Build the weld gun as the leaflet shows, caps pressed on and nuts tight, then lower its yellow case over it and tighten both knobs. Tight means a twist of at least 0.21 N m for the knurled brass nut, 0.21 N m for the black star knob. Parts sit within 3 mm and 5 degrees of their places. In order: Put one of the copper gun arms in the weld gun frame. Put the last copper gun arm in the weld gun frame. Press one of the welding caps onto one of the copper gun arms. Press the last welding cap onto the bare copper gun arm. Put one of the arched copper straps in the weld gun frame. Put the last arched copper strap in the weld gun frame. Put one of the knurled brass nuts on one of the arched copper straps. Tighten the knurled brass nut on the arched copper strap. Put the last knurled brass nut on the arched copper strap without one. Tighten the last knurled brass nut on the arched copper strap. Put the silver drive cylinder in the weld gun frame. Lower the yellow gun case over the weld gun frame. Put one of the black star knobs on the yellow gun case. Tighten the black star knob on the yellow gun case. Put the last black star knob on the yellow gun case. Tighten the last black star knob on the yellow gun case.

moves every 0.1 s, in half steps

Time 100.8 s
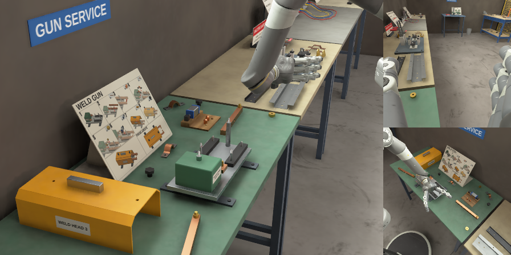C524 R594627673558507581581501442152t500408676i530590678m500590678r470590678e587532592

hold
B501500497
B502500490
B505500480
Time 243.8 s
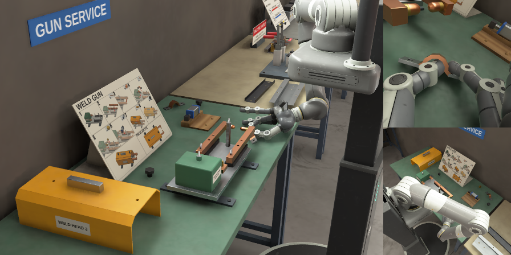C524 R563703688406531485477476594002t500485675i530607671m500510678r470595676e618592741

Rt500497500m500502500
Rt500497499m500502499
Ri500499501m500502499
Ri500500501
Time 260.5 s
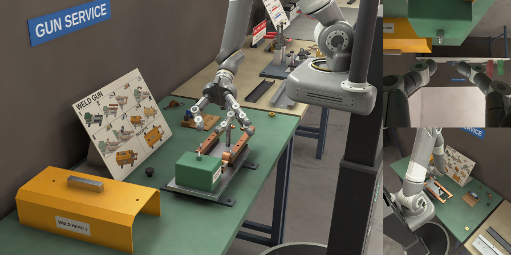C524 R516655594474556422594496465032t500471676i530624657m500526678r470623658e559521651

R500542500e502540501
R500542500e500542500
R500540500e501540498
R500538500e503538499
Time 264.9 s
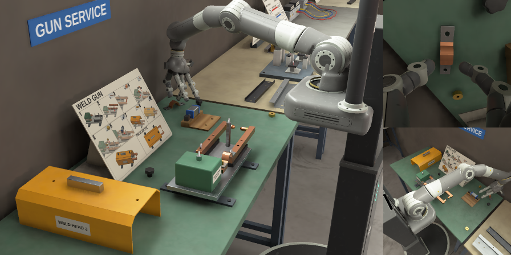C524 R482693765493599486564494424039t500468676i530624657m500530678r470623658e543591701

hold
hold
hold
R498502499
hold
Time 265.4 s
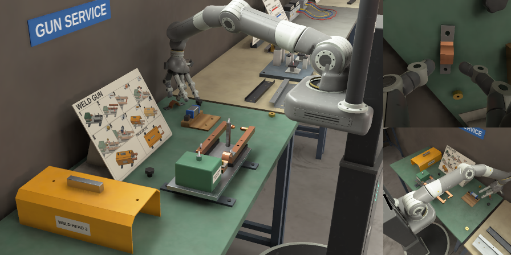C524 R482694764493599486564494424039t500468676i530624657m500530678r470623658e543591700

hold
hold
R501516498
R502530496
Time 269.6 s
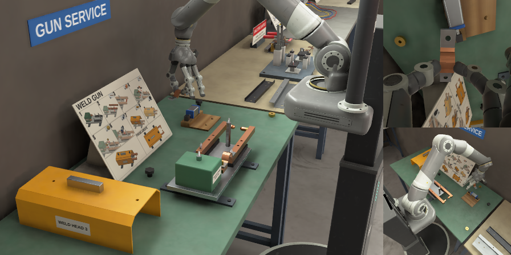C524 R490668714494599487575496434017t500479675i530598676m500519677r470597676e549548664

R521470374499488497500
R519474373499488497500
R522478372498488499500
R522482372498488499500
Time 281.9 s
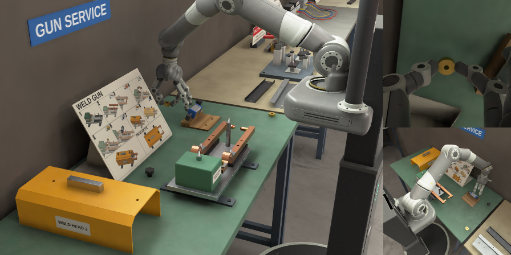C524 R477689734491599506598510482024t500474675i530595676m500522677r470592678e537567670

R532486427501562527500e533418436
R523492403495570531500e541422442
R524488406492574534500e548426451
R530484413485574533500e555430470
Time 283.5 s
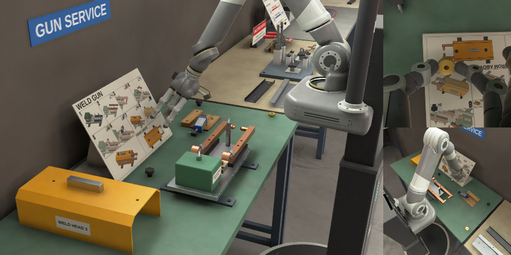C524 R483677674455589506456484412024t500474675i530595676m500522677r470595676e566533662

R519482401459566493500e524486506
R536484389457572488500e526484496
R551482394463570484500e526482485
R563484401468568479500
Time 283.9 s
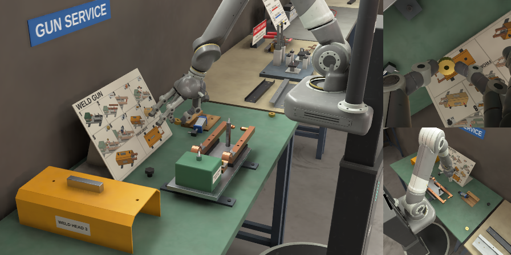C524 R490674654464593502420470448024t500474675i530595676m500522677r470595676e572529660

R575486409473568477500
R579486415478566475500
R565484417483566473500
R543486423488566473500
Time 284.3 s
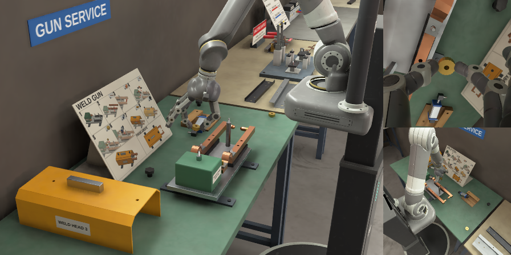C524 R507670632484599500402484508024t500474675i530595676m500522677r470595676e577525651

R524494432493558475500
R514504443497548477500
R509520465499530487500
R504532486501512494500
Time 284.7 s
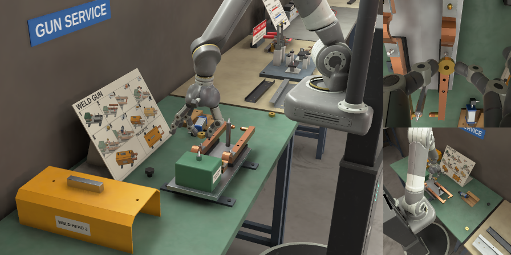C524 R511673621497600501408497538024t500474675i530595676m500522677r470595676e572527645

R501522498
hold
R502500501499500502500
hold
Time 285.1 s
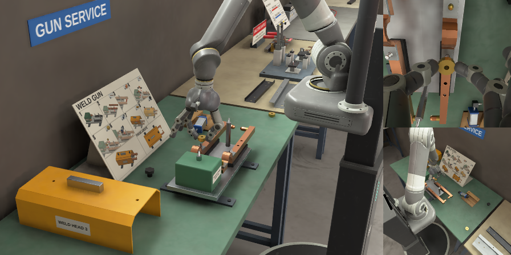C524 R511675621497600501408497539024t500474675i530595676m500522677r470595676e570529645

hold
R496502500500502500500
R494506499
R496508498
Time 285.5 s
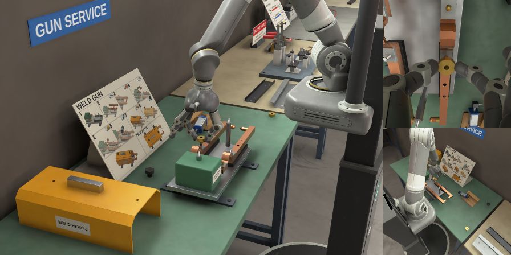C524 R510676621497600501408497540024t500474675i530595676m500522677r470595676e569529644

R498506499502500501500
R500506500
R501506498
R502508501
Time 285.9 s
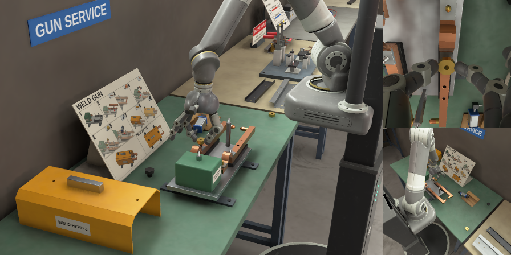C524 R510677621497600501408497540024t500474675i530595676m500522677r470595676e568530644

R502508501
R500508500
R500506500
hold
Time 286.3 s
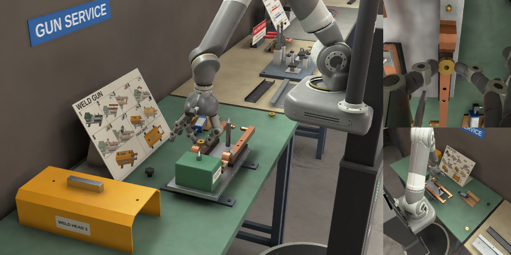C524 R510679621497600501408497540024t500474675i530595676m500522677r470595676e567531643

hold
R500500500
hold
Rt500507498m500490497
Rt500502499m500496499
Rt500499500m500501500
Rt500498500m500502500
hold
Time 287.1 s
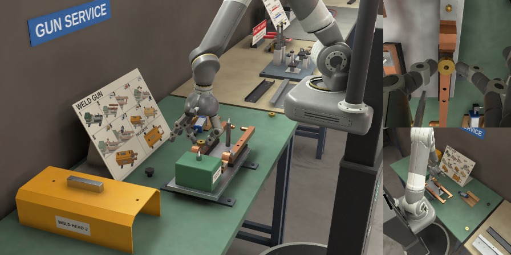C524 R510679621497600501408497540028t500472676i530595676m500524678r470595676e566531643

hold
R501500498
R507502488501500503500
R516504479502500505500
R517504492t500501500
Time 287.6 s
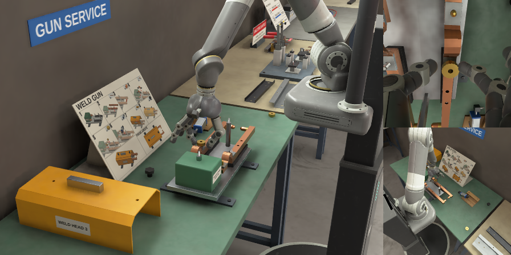C524 R511679618494600502408494540035t500472676i530595676m500530679r470595676e567530641

R513502510m500495499
R515502520m500492498
R521502522m500490498
R524500515m500489497
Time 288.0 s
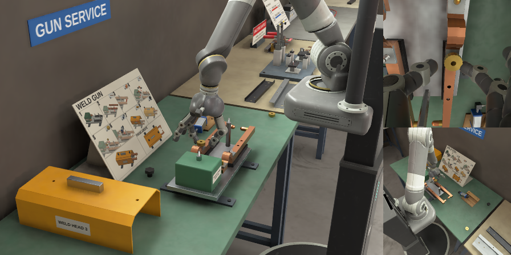C524 R514680622494600502408494540035t500473675i530595676m500531679r470595676e569529642

R517500510m500487497
R480500515m500486496
R446500518m500486496
R456500507
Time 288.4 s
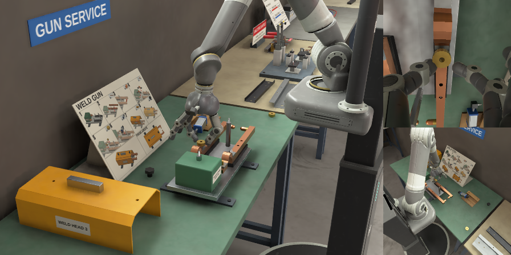C524 R509680626496600502408495540025t500469676i530595676m500517675r470595676e567530644

R483500490i500510495m500504501r500510495
R486500476t500506499m500508502
R482502470t500508498
R477500477t500510498
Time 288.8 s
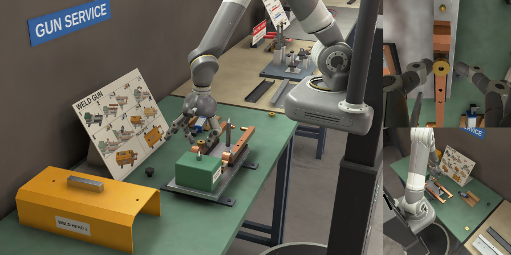C524 R508680622496600502408495539034t500465677i530603672m500523677r470604672e565531643

R479500482t500512497m500502501
R508500486t500514497
R542500490t500514496
R540498503t500510497
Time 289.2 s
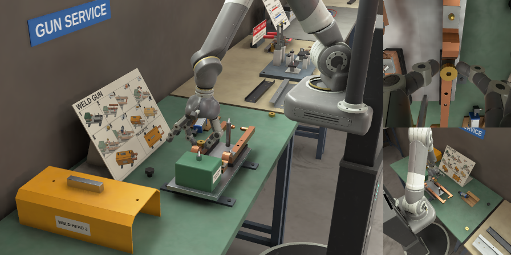C524 R511680618494600502408494540027t500477674i530604672m500528678r470605672e567531640

R521498516t500501500i500506496r500506496
R515502524t500495502
R521500522t500494502i500505497m500493498
R524500515m500492498
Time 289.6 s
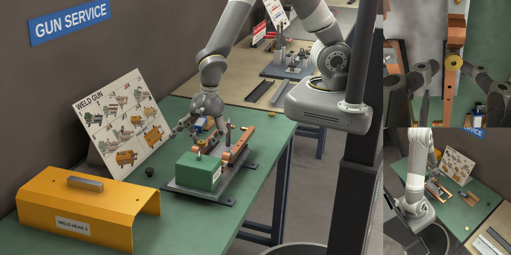C524 R514680622494600502408494540034t500475675i530610668m500532679r470610668e569529642

R517500510m500490497
R480500515t500498500m500489497
R445500521m500488497
R453500508i500502499m500495499r500502499
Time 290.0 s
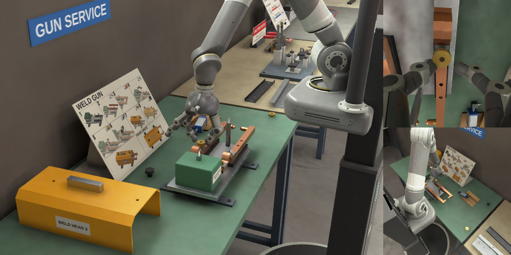C524 R510680625495600502408494540027t500472676i530610668m500522677r470611668e567530644

R481500487i500506496m500502501r500506496
R487500475t500506499m500505501e493506495
R483502473t500508499
R477500479t500510499m500503501
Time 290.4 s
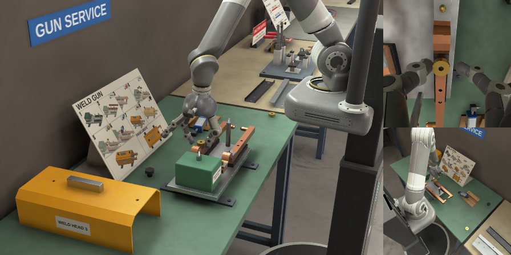C524 R508680622496600502408495539036t500465677i530615664m500524677r470616664e565532643

R481500483t500511498
R509500484t500514497
R540500489t500514497
R540498503
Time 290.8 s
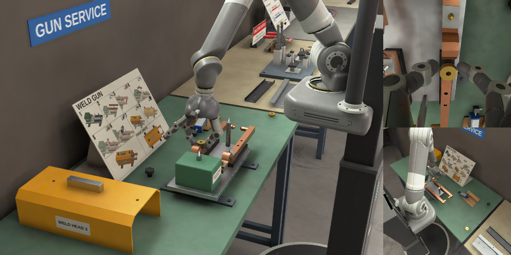C524 R510680618495600502408494540027t500475675i530616664m500526678r470616664e567531641

R523500517t500499500i500503498r500503498
R516502523t500495501
R519500521t500494501m500493498
R522500514m500492498
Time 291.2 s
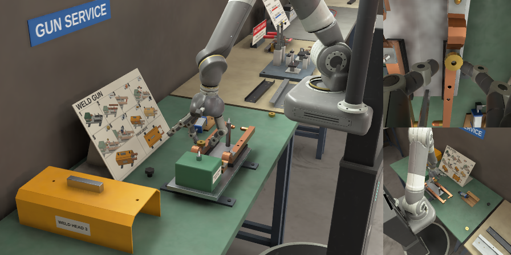C524 R514680622494600502408494540034t500474675i530619662m500531679r470619662e569529643

R523500508m500491497
R514500502m500489497
Rm500489497
R503500497m500489497
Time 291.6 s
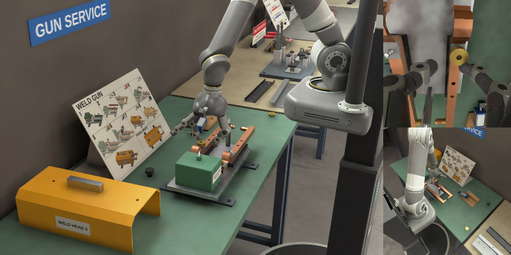C524 R516680624494600502409494540034t500473675i530619662m500530679r470619662e570528643

Rm500488497
Rm500488497
hold
Rm500489497
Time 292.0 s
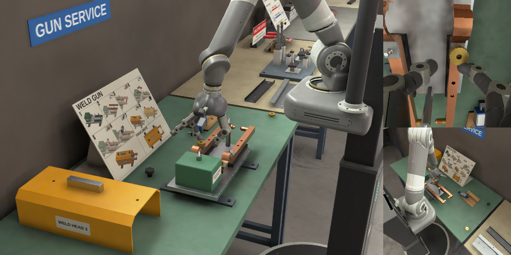C524 R516680624495600502409494540031t500473675i530619662m500527678r470619662e570528643

Rm500489497
hold
hold
hold
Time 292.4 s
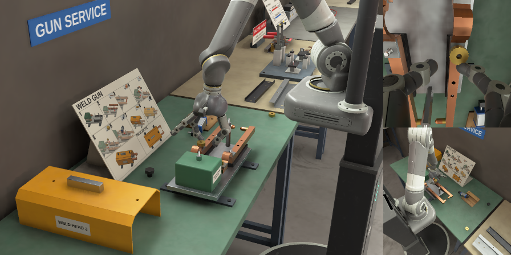C524 R516680624495600503409494541030t500473675i530619662m500525678r470619662e570528643

hold
R465500504
R435500513
R451500502m500496498
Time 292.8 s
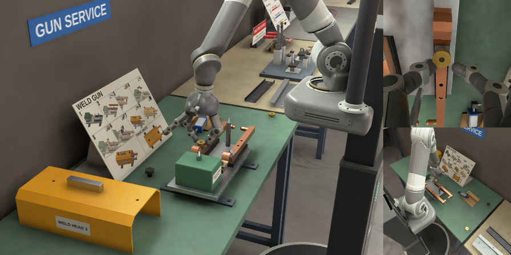C524 R509680626496600502408495540025t500468676i530619662m500517675r470619662e567531644

R483500488i500501498m500505501r500501499
R486500476t500506499m500508502
R482502472t500507499i500502498m500508503
R477502477t500509499m500505502r500501499
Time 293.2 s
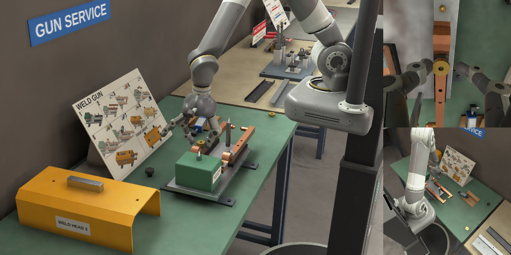C524 R508680621496600502408495540035t500465677i530620660m500524678r470620661e565532643

R481500483t500511498
R508500486t500512497
R540500489t500513497
R539500502
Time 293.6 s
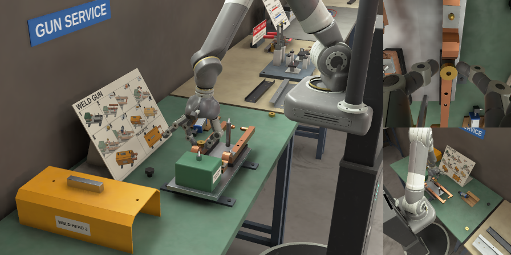C524 R511680618494600502408494540029t500476675i530621660m500528679r470620661e567531641

R521500516t500501500i500501499r500501499
R516502523t500496501
R519500521t500495501m500494498
R524500515m500493498
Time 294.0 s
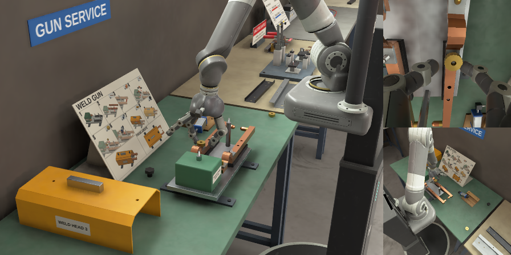C524 R514680622494600502408494540034t500474675i530622659m500532679r470621660e569529642

R517500510m500491498
R478500514m500490497
R444502519m500490497
R455502508m500496499r500501499
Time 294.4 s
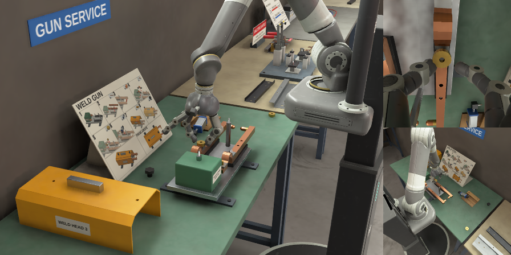C524 R510680625495600502408494540029t500471676i530622659m500523677r470621660e567531644

R483500490t500501500i500501499m500502501r500502499
R487498475m500504501
R482500470t500507499
R477502477t500509499m500502501
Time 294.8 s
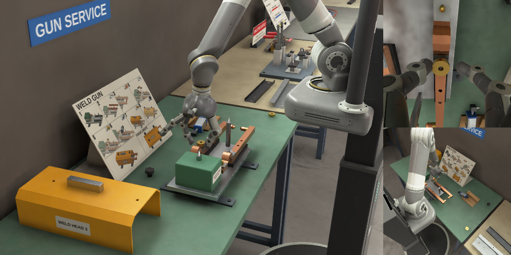C524 R507680621495600502408495539037t500465677i530623658m500525678r470623658e565532643

R481500483t500511498
R510500487t500513497
R540500489t500513497
R539498502t500510497
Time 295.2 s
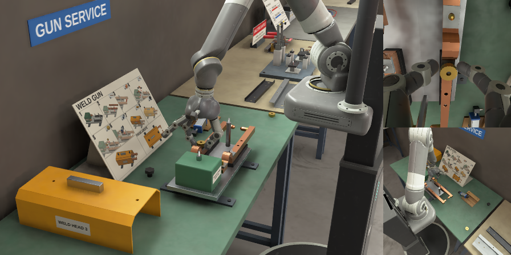C524 R510680618495600502408494540028t500474675i530623658m500526678r470623658e566531640

R521498516t500501500i500501500r500501499
R516502523t500496501
R519502521t500495501m500494498
R524500515t500495501m500493498
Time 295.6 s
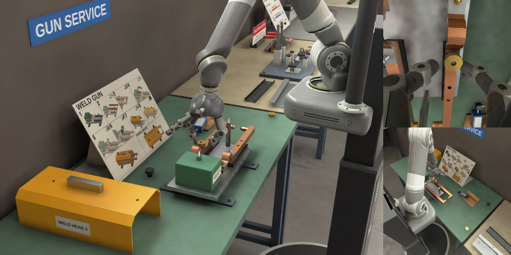C524 R514680622494600502408494540034t500474675i530624658m500532679r470624658e569529642

R517500510m500491498
R477500516m500489497
R445500521m500489497
R455502508m500496499
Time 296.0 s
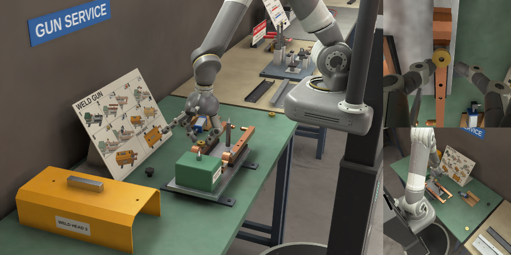C524 R510680625495600502408494540029t500471676i530624658m500523677r470624658e567531644

R483500488t500501500i500500499m500502501
R487500475t500506499m500504501
R484502471t500508499i500501499
R477500477t500510498
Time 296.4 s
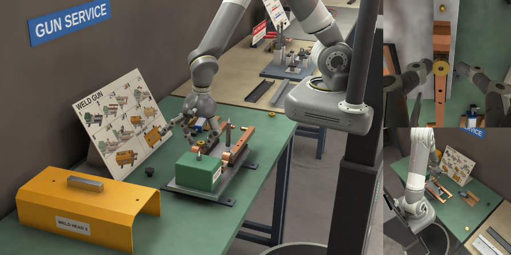C524 R508680622496600502408495539036t500465677i530623658m500525678r470624658e565532642

R479500482t500511498
R509500484t500513497
R542500490t500513497e519486497
R540498503t500510497
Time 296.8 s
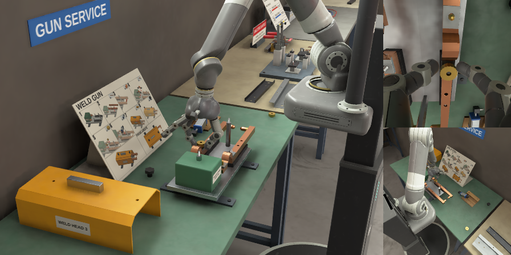C524 R510680618495600502408494540028t500475675i530624657m500525678r470624658e566531641

R521500516t500499500
R516502523t500496501
R519500521t500494502m500494499
R524500515t500496501m500493499
